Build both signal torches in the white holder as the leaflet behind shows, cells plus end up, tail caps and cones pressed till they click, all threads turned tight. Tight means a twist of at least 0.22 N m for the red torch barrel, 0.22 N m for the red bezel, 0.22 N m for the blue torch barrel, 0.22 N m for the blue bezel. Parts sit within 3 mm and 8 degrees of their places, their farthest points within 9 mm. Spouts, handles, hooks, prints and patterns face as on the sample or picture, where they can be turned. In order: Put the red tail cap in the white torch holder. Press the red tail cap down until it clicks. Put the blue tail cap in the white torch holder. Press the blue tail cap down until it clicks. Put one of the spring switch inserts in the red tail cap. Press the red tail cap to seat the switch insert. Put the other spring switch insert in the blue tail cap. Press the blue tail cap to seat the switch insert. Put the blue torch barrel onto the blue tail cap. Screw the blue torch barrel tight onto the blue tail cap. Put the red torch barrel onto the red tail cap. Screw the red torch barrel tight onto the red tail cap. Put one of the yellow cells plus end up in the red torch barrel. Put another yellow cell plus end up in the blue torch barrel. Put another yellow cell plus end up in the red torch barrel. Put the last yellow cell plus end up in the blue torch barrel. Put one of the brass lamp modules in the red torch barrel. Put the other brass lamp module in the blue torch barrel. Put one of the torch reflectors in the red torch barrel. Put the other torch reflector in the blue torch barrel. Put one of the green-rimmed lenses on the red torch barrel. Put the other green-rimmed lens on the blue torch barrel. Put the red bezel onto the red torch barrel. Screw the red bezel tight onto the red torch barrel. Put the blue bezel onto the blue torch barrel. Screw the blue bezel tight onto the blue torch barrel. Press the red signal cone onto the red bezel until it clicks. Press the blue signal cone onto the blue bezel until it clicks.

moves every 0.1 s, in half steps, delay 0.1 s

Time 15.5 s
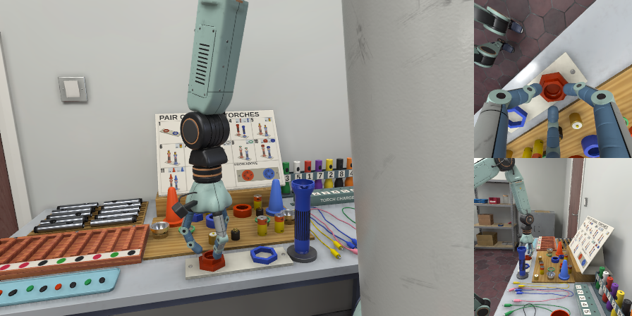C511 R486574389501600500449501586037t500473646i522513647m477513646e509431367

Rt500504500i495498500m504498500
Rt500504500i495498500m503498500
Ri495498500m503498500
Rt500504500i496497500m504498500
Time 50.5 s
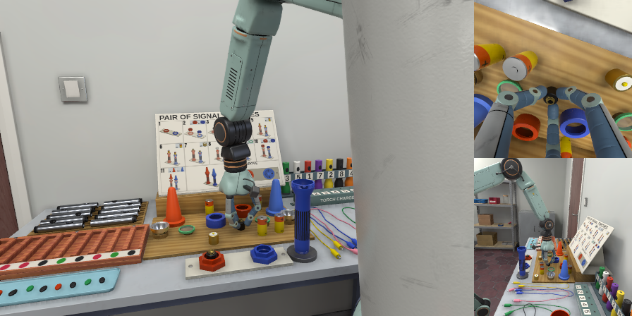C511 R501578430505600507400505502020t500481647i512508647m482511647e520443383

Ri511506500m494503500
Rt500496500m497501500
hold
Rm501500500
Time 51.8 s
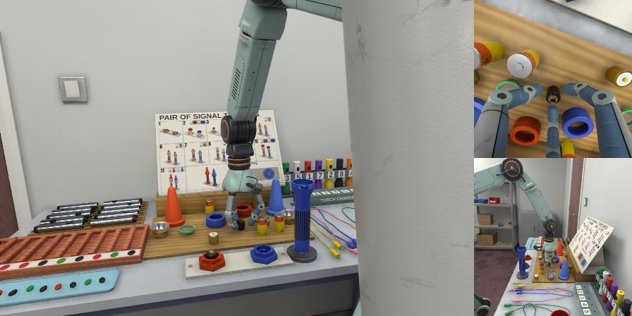C511 R502578431501600500400501502039t500473646i523514647m476514647e522445385

hold
Rt500505500i496497500m505497500
hold
Rt500505500
Rt500505500i496498500m505497500
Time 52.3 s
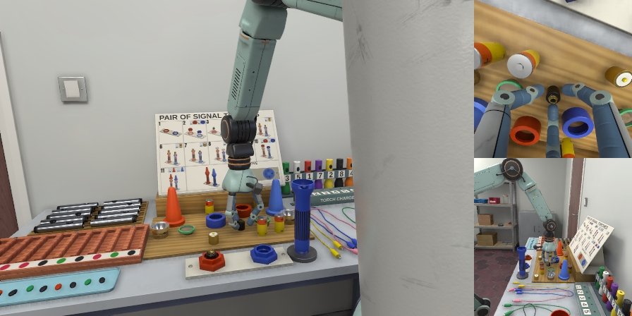C511 R502578431501600500400501502031t500477646i521512647m480512647e522445385

Rt500505500i496498500m505497500
Rt500505500i496498500m505497500
Rt500505500i496497500m505497500
Rt500503500i496497500m503498500
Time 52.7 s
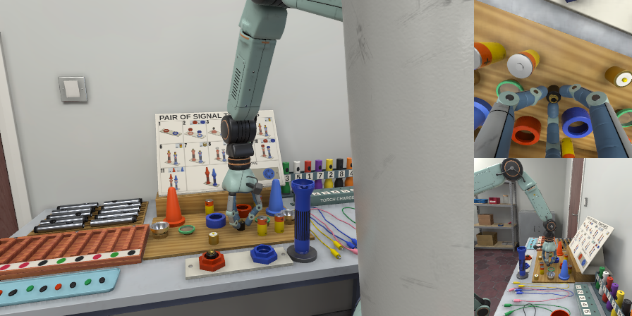C511 R502578431501600500400501502021t500483647i517510647m485509647e522445385

Rt500502499i496498499m504497498
Rt500505497i492496496m508495495
R499496498t500507496i491495495m510494494
R496484495i492496495m509495495
R495474481500502500500
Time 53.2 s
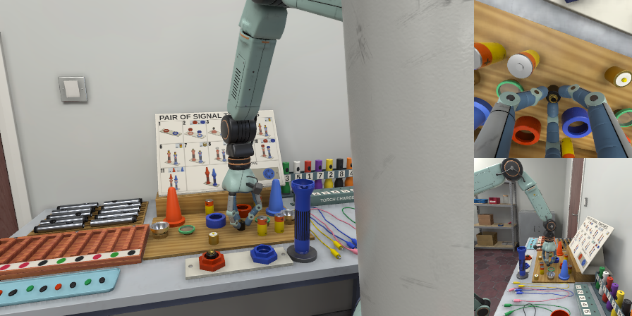C511 R502578431501600500400501502018t500483646i516509647m486508647e522444385

R494468454500506500500
R496470433500510500500
R504474416500514500500
R517480410498516501500
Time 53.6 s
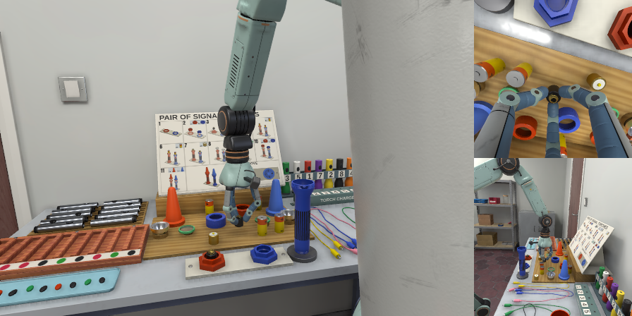C511 R501571422500600500400500506018t500483646i516509646m486508647e522436379

R532486412498516501500
R544494417498516501500
R551502430498514501500
R546510450498510499500
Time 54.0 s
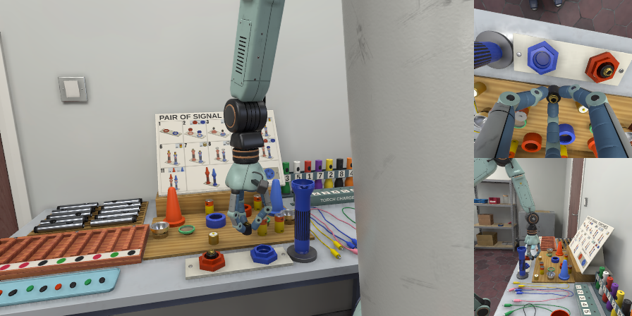C511 R507568403500600500402500518018t500483646i516509646m486508647e524426372

R533516470
R517516487500502500500
R507508494
R502502499
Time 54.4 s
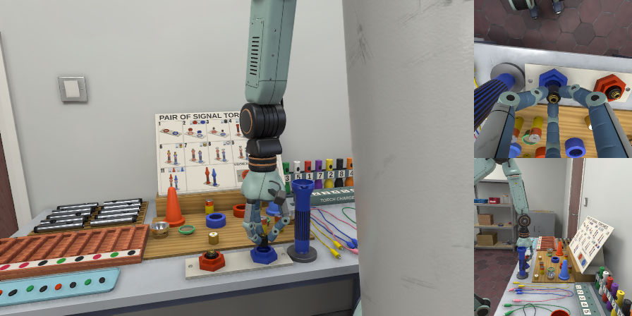C511 R515571395500600500403500523018t500483646i516509646m486508647e526425372

hold
hold
R499504502499500498500
R499510502
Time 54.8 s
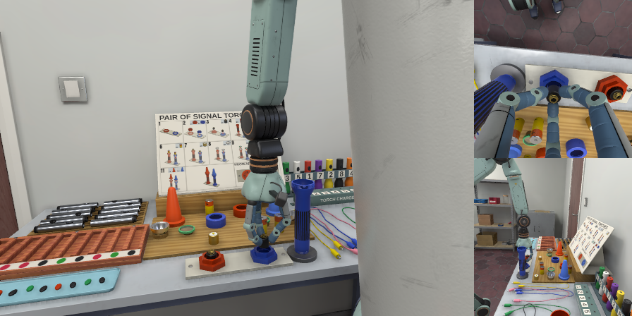C511 R515571395500600500403500523018t500483646i516509646m486508647e526425373

R499514502
R500516500
R500516500
R500512500i493495497
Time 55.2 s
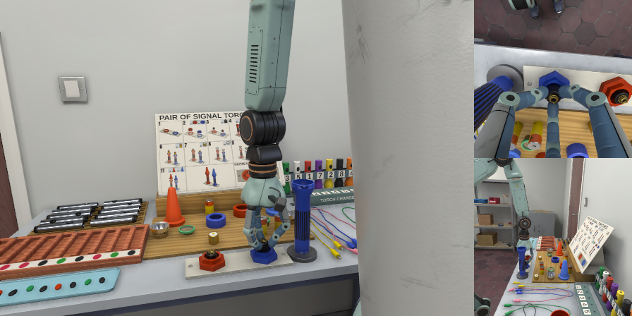C511 R515575395501600499403501523018t500483646i516509646m486508647e525428374

R500506500
R500502500
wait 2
Rt500503499i496498498m504498498
Rt500499500i499500500m501500500
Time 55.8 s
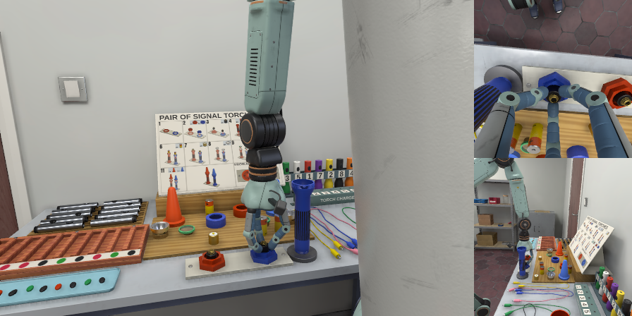C511 R515576395501600500403501523019t500483646i517509646m486508646e524429375

Rt500498500i502501500m498501500
Rt500496500i504502500m496502500
Rt500494500i505503500m493504500
Rt500494500i506504500m492504500
Rt500494501i506504501m492504501
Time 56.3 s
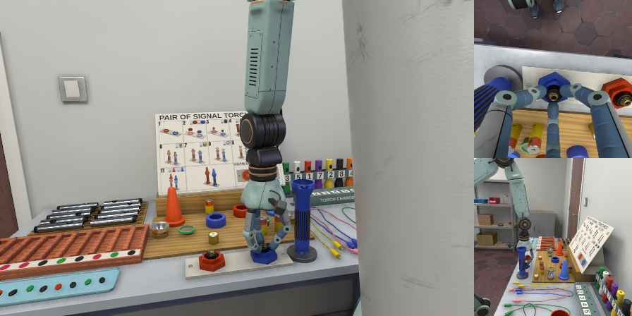C511 R515576395501600500403501523026t500478646i519510646m483510646e524429375

Rt500498500m494503501
Ri504503501m498501500
Rt500501500m501499500
Rm502499500
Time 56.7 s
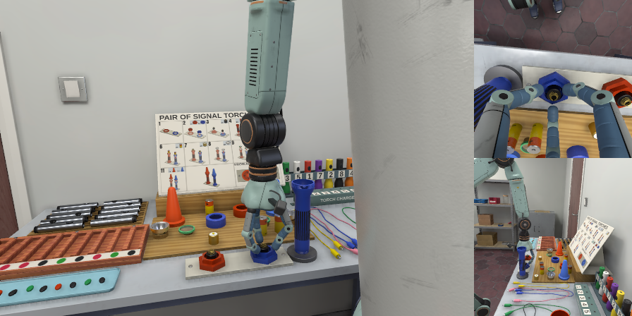C511 R515576395501600499403501523036t500475646i522513646m477513647e524429375

Ri499499500m502499500
Ri497498500
R500490500t500487500i508505500m489507500
R500474500t500486500i510506500m488507500
R503450495
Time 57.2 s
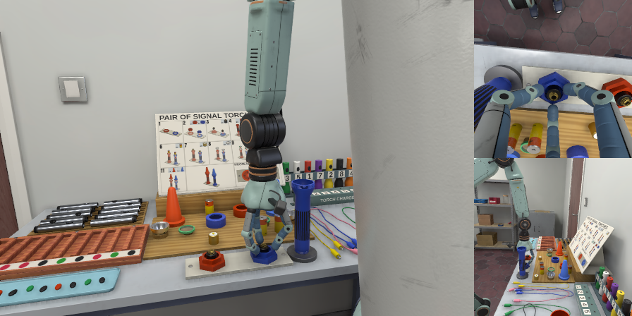C511 R515575395501600499403501523037t500474647i524514647m478513647e524429375

R508426490
R514414482500498500500
R525410470
R536414463498498501500
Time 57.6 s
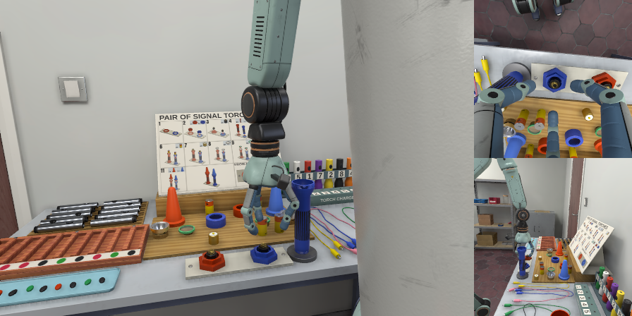C511 R516560393500600500403500523060t500462647i533519647m467519647e530416365

R546418463498498501500
R554426477500496500500
R560436498
R555452528
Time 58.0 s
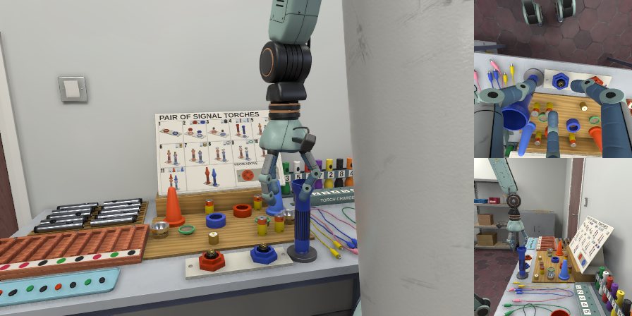C511 R526542386500600500402500521061t500462647i533519647m467519647e541403348

R547472558498498499500
R533490566
R519502553
R508506529
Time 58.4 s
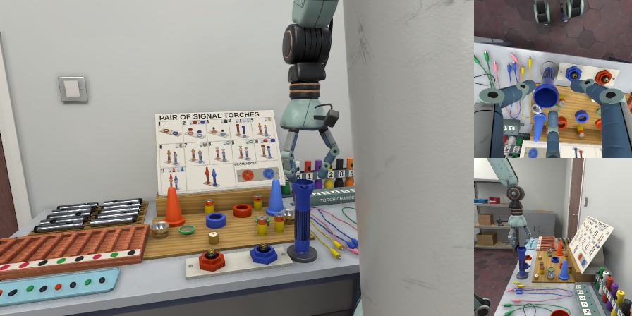C511 R536535396499600499402500519061t500462647i533519647m467519647e546401347

R503502512
hold
hold
hold
